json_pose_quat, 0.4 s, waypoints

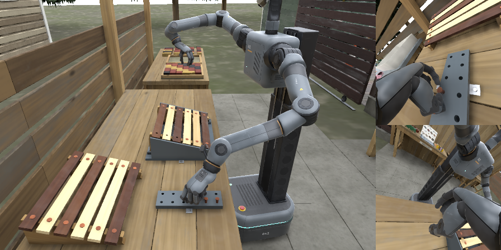R 418 -419 291, 0 1 -100, -77 64 1, 43, tips 17 17 124, 26 77 125, 6 76 125, -15 77 121. L 553 564 20, 0 0 -100, -87 -50 0, 10, tips 17 -28 108, 26 -65 109, 6 -44 75, -13 -40 66. Base. Camera 692 1239 702, -15 -87 -47, -99 17 -1
{"right": {"position": [0.418, -0.419, 0.291], "rotation": [0.001, -0.426, 0.905, 0.004], "gripper": 0.043, "thumb": [0.017, 0.017, 0.124], "index": [0.026, 0.077, 0.125], "middle": [0.006, 0.076, 0.125], "ring": [-0.015, 0.077, 0.121]}, "left": {"position": [0.553, 0.564, 0.020], "rotation": [0.001, 0.865, -0.502, 0.001], "gripper": 0.010, "thumb": [0.017, -0.028, 0.108], "index": [0.026, -0.065, 0.109], "middle": [0.006, -0.044, 0.075], "ring": [-0.013, -0.040, 0.066]}, "base": [0.000, 0.000, 0.000]}

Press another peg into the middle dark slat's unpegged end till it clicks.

{"right": {"ring": [-0.015, 0.076, 0.121]}, "left": {"position": [0.554, 0.564, 0.020], "gripper": 0.003, "thumb": [0.017, -0.031, 0.108], "index": [0.025, -0.057, 0.109], "middle": [0.006, -0.044, 0.074]}}
